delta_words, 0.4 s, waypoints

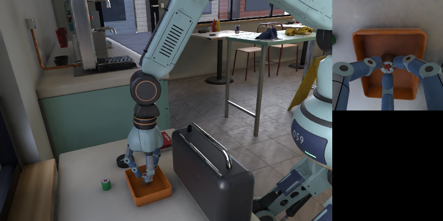R -83 419 555, -9 100 -2, 98 8 -17, 21, tips 0 -18 147, 15 9 147, -16 10 146. Base. Camera 458, -2 39 92, 100 6 0

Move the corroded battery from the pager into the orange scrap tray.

R up 18 open 25t500487499i513507499m489507500
